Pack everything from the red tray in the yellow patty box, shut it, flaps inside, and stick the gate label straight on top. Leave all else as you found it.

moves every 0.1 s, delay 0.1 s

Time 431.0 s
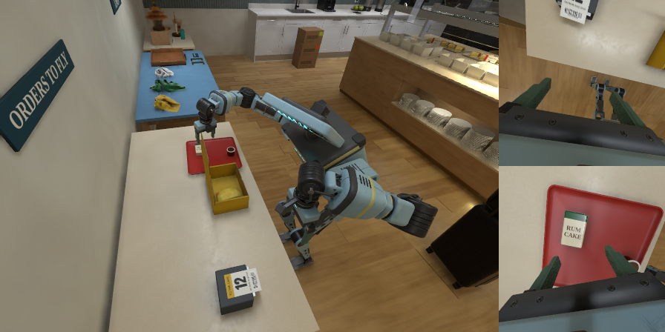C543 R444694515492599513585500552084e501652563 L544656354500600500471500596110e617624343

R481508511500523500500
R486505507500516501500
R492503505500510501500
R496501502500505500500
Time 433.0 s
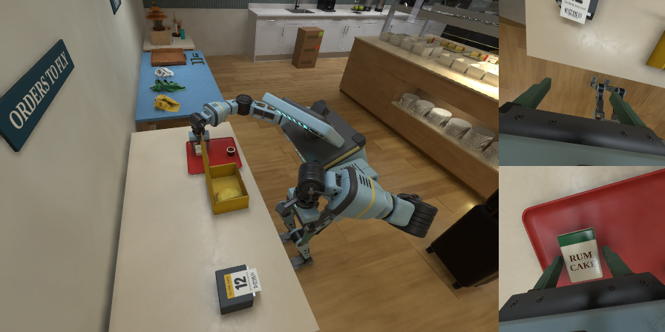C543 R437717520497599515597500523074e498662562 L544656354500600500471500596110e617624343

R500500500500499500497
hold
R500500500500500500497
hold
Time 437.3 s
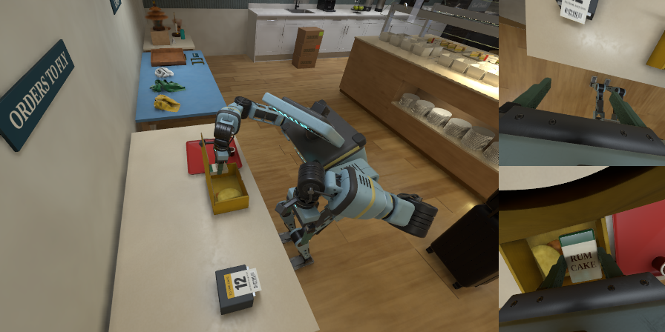C543 R470692451486599496472500596057e496649527 L544656354500600500470500596110e617624343

Re501497501
hold
R500500500
hold
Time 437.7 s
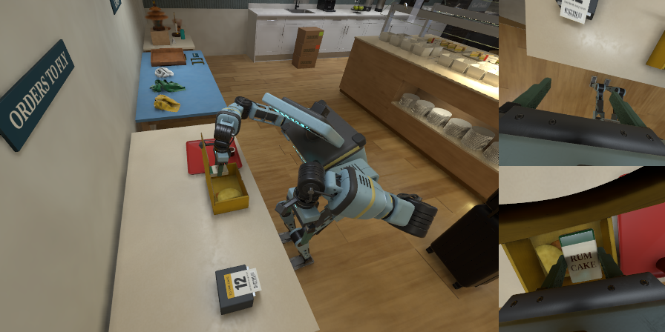C543 R470692450486599495471501596057e496648527 L544656354500600500470500596110e617624344

hold
R499504500
R499509500
R499517500501500501500
R499525499
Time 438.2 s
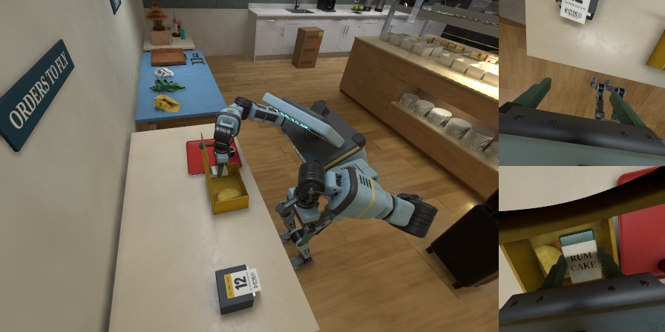C543 R470695450486599495471500596057e496650527 L544656354500600500471500596110e617624344

R499532499
R499534500
R499531501
R500525500
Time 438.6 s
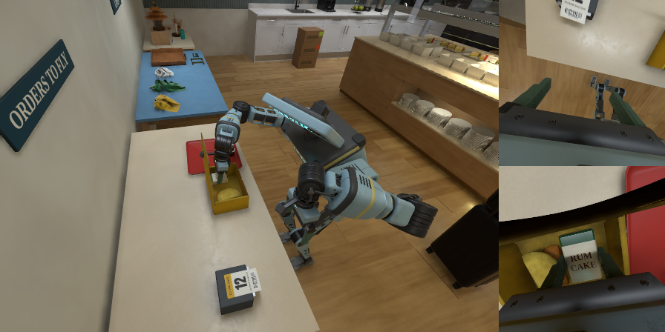C543 R470709450485599496471499596057e494657528 L544656354500600500471500596110e617624344

R500518500
R500513500
R500508500
R500505500500500500516
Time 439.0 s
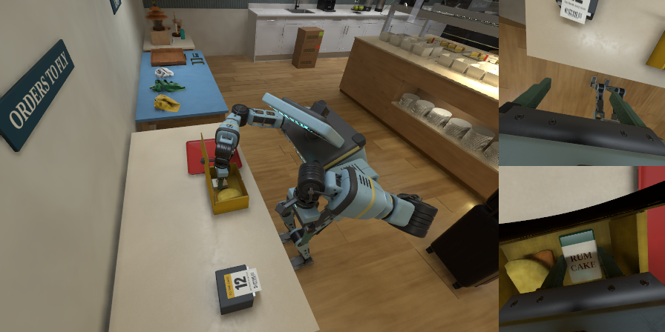C543 R470717450485599496471499596057e493660528 L544656354500600500471500596110e617624344

hold
hold
hold
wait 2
R500496500
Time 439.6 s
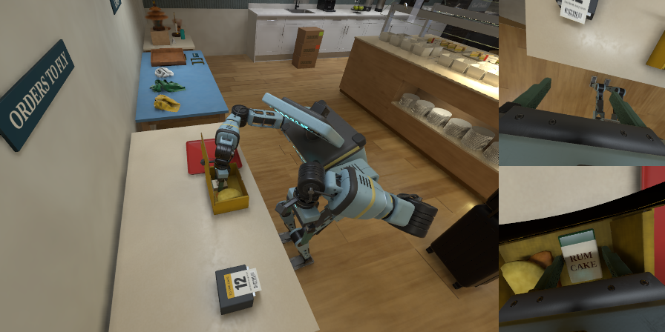C543 R470717450485599496471499596073e493660528 L544656354500600500471500596110e617624344

R500491500
R500482500
R501474500
R500464501
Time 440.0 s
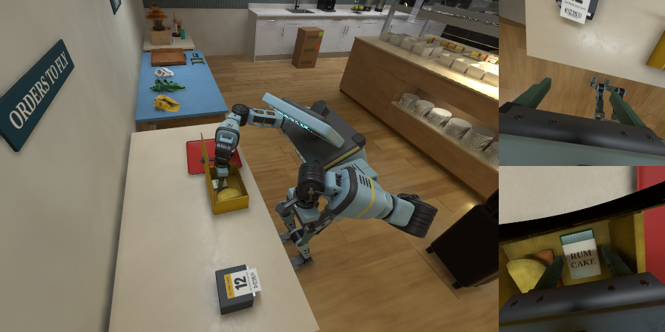C543 R470712450485599496471500596073e494657528 L544656354500600500471500596110e617624344

R500460503
R499463511
R498471521
R497481533e502489531
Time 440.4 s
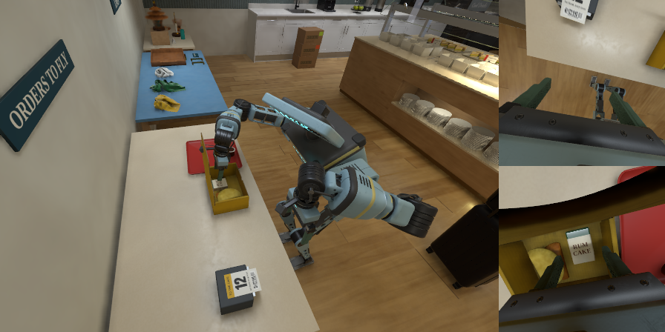C543 R469696453485599496471499596073e495650532 L544656354500600500470500596110e617624343

R497491542
R496497548
R496499550
R496500551
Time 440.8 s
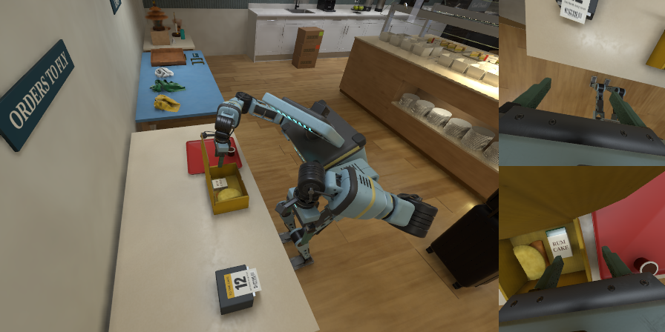C543 R469692472485599496471500596073e498650551 L544656354500600500471500596110e617624343

R497500550
R501499549e513504542
R506499547e516504542
R515501543e518505540
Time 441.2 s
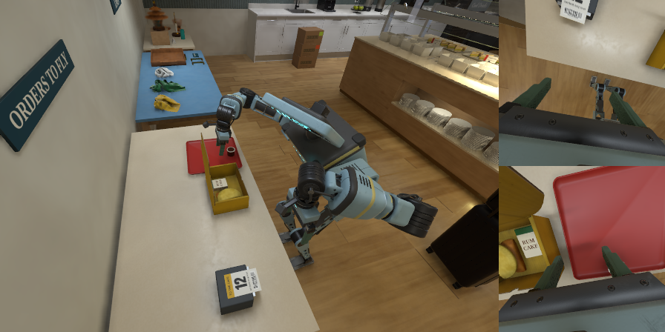C543 R469691494485599496471500596073e504652570 L544656354500600500471500596110e617624343

R522503539e520506539
R524506532
R522509526
R516510518
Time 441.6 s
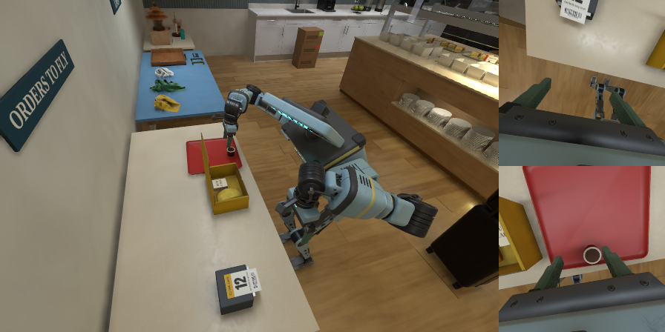C543 R479693510484599496471499596073e513656585 L544656354500600500471500596110e617624343

R510508510500500499500
R505504504
hold
hold
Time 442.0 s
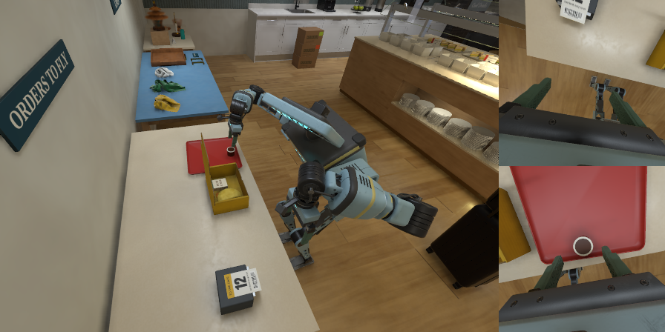C543 R483696514485599496471500596073e515657588 L544656354500600500470500596110e617624343

hold
hold
R499505500500500500497
R498510500
R498517500500500500497
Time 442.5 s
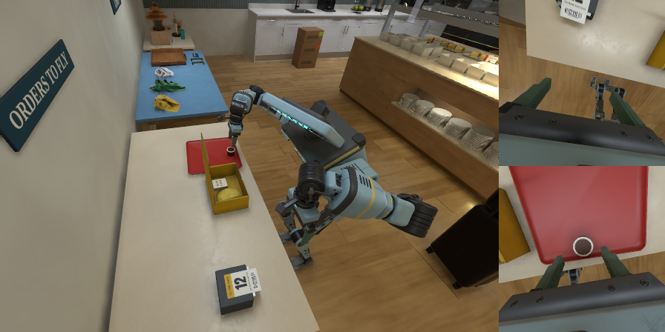C543 R483698514485599496471500596070e515658588 L544656354500600500471500596110e617624343

R498523501
R498527501500500500497
R498527500
R499523499
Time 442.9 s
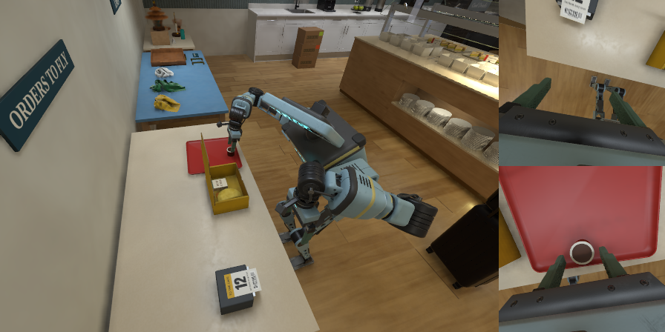C543 R482709514485599496471500596064e515662589 L544656354500600500471500596110e617624343

R500519500e501503501
R500513500
R500507500
hold
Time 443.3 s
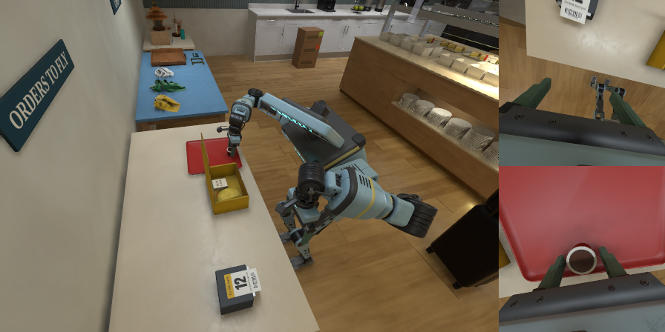C543 R482715514485599496471500596064e515664589 L544656354500600500470500596110e617624344

R500501500
R500500500500500499497
hold
R500500500500500500497
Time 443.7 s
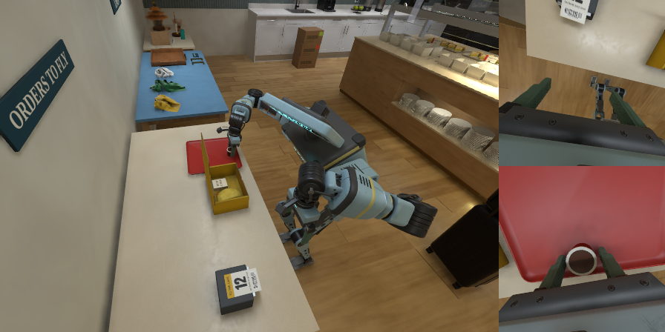C543 R482715514486599496471500596061e515664589 L544656354500600500471500596110e617624344

hold
R500500500500500500497
hold
R500500500500500500497
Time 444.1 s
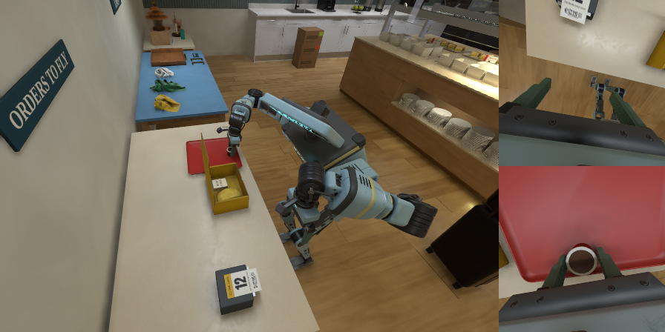C543 R482715514486599496471500596055e515664589 L544656354500600500471500596110e617624344

hold
R500500500500500500497
hold
R500500500500500500497
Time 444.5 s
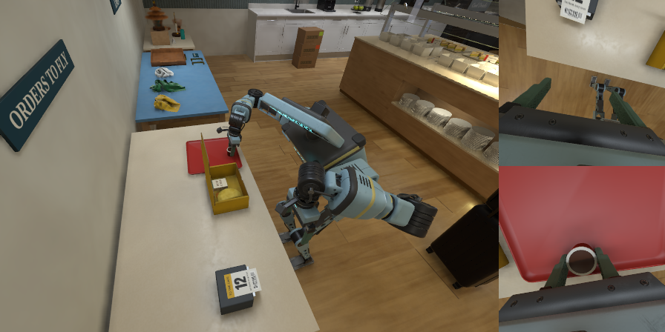C543 R482715514486599496471500596048e515664589 L544656354500600500471500596110e617624344

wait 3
R500496500
R500491500
R499483498
R498475497
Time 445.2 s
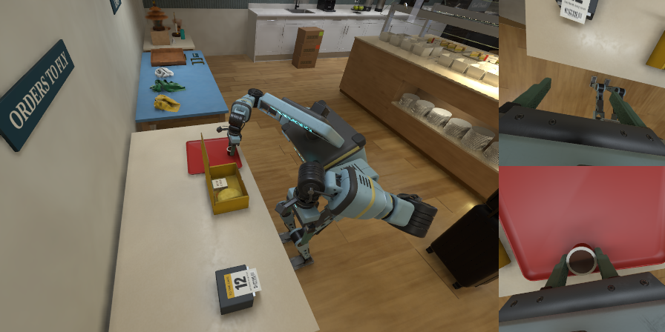C543 R482713514486599496471500596048e515663589 L544656354500600500471500596110e617624344

R495467493
R490463489
R484465481
R480471475e485482473
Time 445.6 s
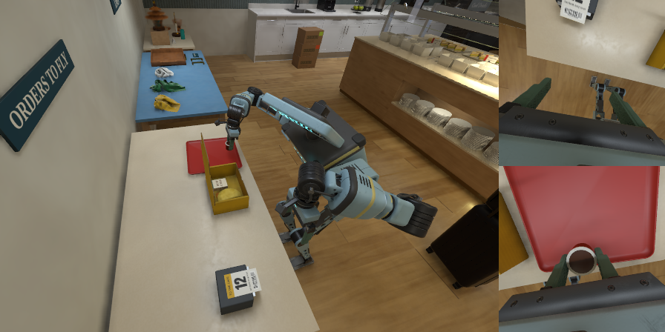C543 R478698510486599496471500596048e511657583 L544656354500600500471500596110e617624344

R482480468e484483468
R487489462
R498495458
R508498456
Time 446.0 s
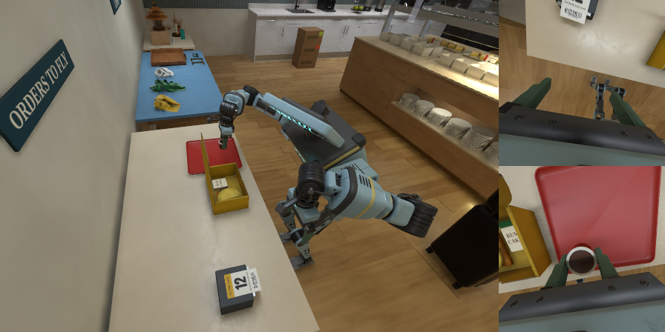C543 R471690495486599496471500596048e503651567 L544656354500600500471500596110e617624344

R517499455499500501500
R521500454e492490463
R523501454
R522500455
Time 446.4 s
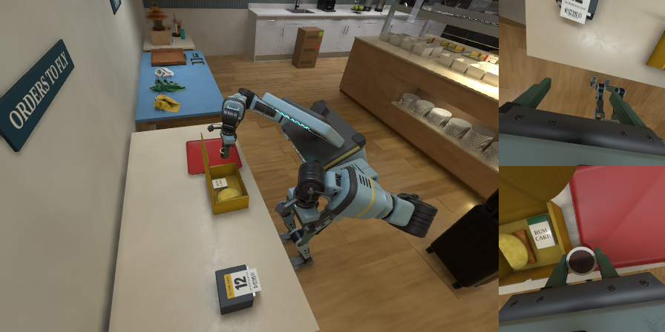C543 R478690475486599496471500596048e498647550 L544656354500600500471500596110e617624344

R520501459
R517501465
R512500476
R507500485
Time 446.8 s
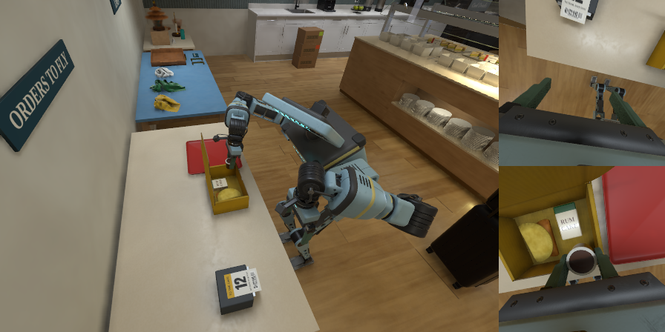C543 R486691457486599496471500596048e497646536 L544656354500600500470500596110e617624344

R503500493
R501500498
hold
hold
R500504501
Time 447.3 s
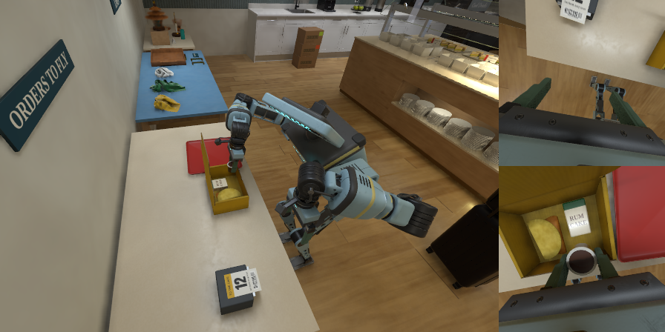C543 R487691455486599495471500596048e496646534 L544656354500600500471500596110e617624344

R500509501e500500501
R500517501
R500524500500501500500
R500531500
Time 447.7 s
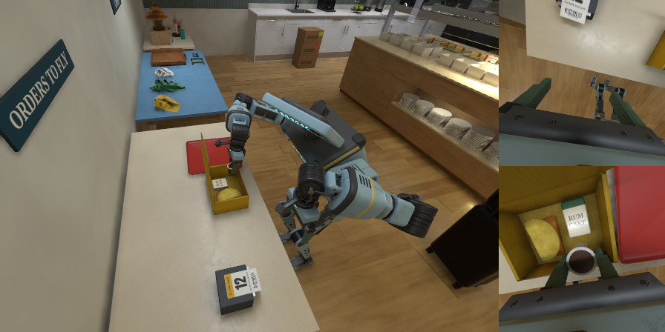C543 R487696455486599495472500596048e496649535 L544656354500600500471500596110e617624343

R500533500
R500531501
R500526500
R501519500
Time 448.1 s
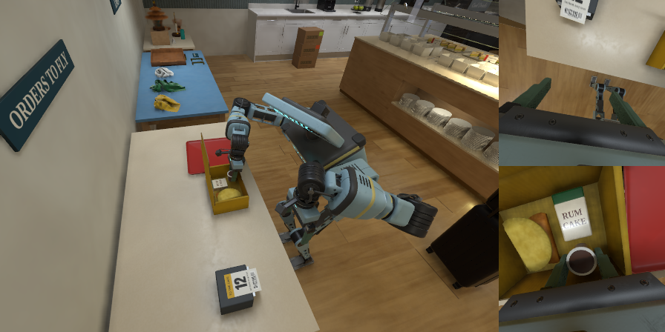C543 R487710455486599496472500596048e494656535 L544656354500600500470500596110e617624344

R501513500
R500507500
R499504500500500500515
hold
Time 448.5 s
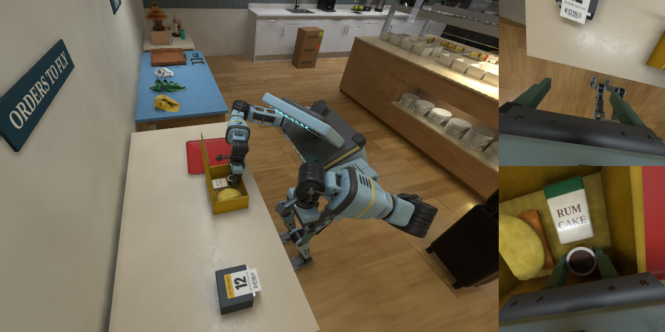C543 R487715455485599496472500596048e494658535 L544656354500600500470500596110e617624344

hold
hold
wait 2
R500496500
R500491500
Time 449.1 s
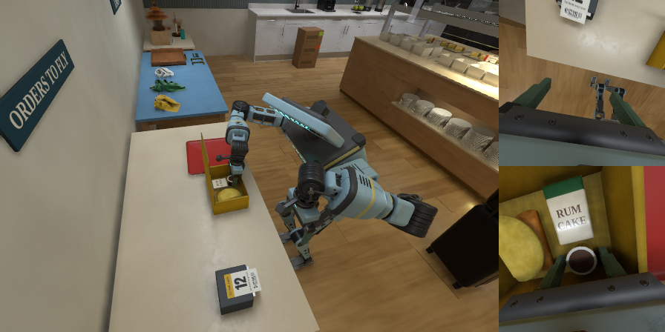C543 R487715455486599496472500596063e494657535 L544656354500600500471500596110e617624344

R500482500
R500473500
R500464501500501500500e505478501
R499458504500503499500
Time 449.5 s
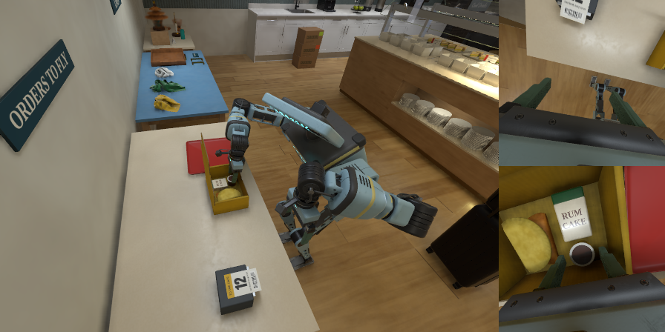C543 R487704455486599496473500596063e495651535 L544656354500600500470500596110e617624344

R496458509499507497500
R492463515498512495500
R488468520497517494500
R486472524496520492500
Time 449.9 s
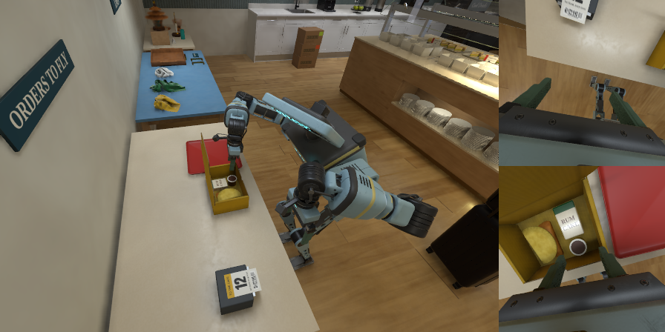C543 R484687461491599494490505599063e497645541 L544656354500600500471500596110e617624343

R485474526496522491500
R485474527496523492500
R485475527496523492500
R484475526496523491500e507492520
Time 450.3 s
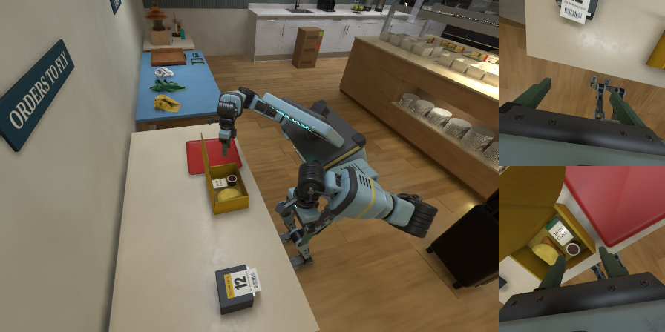C543 R478675473501599489525511596063e499643550 L544656354500600500471500596110e617624343

R484475526496523491500e507492518
R484474526496523492492
R484476524496522492500
R482478521496523492485
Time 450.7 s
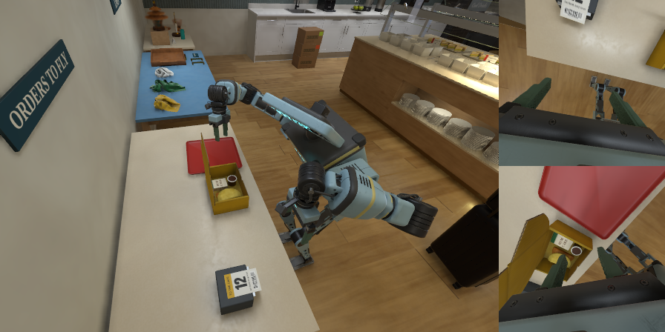C543 R471664485508598480558511580055e503641557 L544656354500600500471500596110e617624343

R478482513496523492500
R474487504496522492488
R470494493496522491500
R467499486496522492500
